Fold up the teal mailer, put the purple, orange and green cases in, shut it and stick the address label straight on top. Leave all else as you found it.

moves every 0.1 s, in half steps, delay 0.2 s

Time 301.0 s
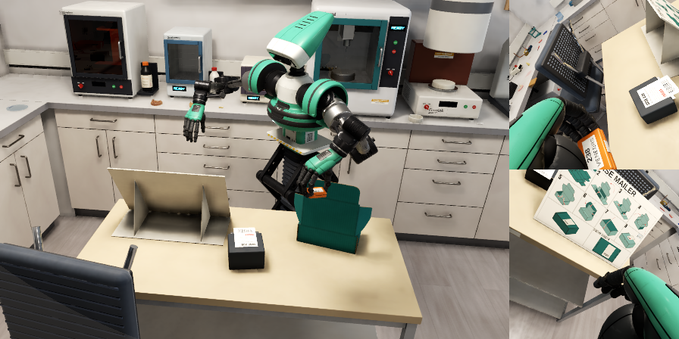C526 R448690709501600500478500402096t515490624i521603625m504604625r487604622l472602603e465662814 L564663543501600500595499530051t515488624i521423625m504422626r488421621l473427609e610656615

B478546576
B478546577
B478546577
B478546575
Lt501478497 B478545573
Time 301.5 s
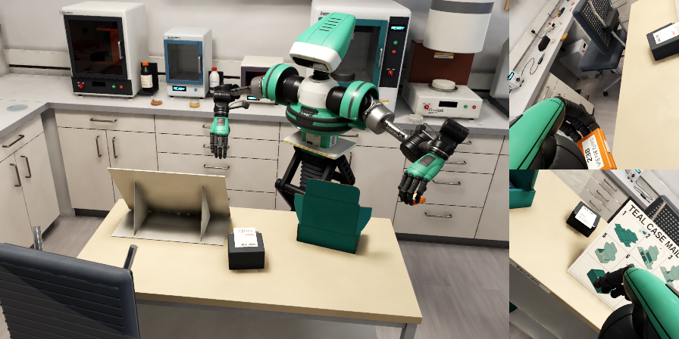C526 R482690670500600500505500400096t515490624i521603625m504604625r487604622l472602603e470662775 L638663541500600500584499555051t515488624i521423625m504422626r488421621l473427609e663656622

B479543570
B481540566
B483536560
B485533554
B487529547
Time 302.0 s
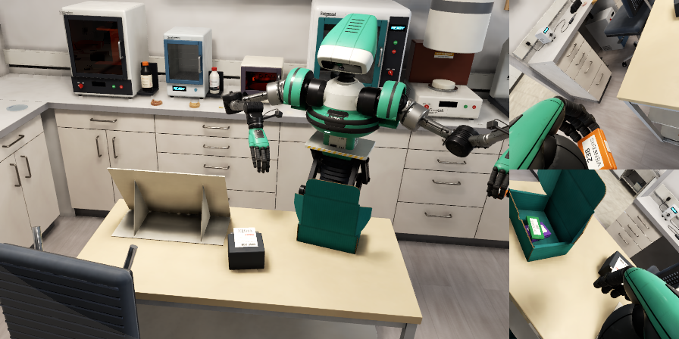C526 R521689644500600500529500404096t515490624i521603625m504604625r487604622l472602603e483662743 L703663556500600500568500573051t515488624i521423625m504422626r488421621l473427609e707656641

B489524540
B491519532
B494515524
B496509514
hold
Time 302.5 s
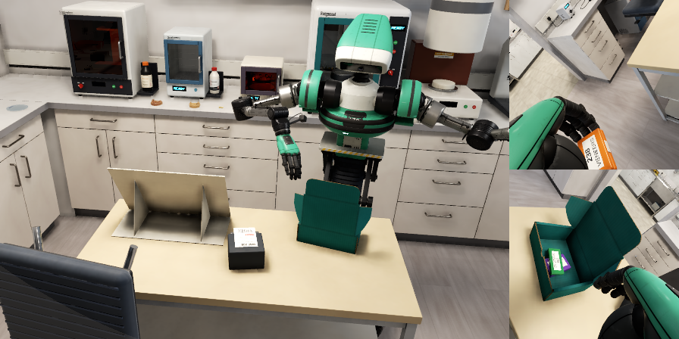C526 R544689634500600500542500409096t515490624i521603625m504604625r487604622l472602603e494662727 L737663572500600500558500582051t515488624i521423625m504422626r488421621l473427609e729656656

hold
hold
Lr500502500
hold
hold
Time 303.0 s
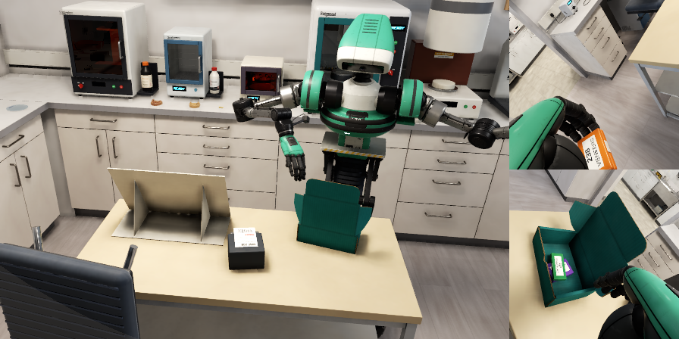C526 R545690633500600500543500410096t515490624i521603625m504604625r487604622l472602603e494662726 L738662573500600500557499582051t515488624i521423625m504422626r488421621l473427609e731656657

hold
hold
L490500503
L454512511500502500500
L413528522500506500500
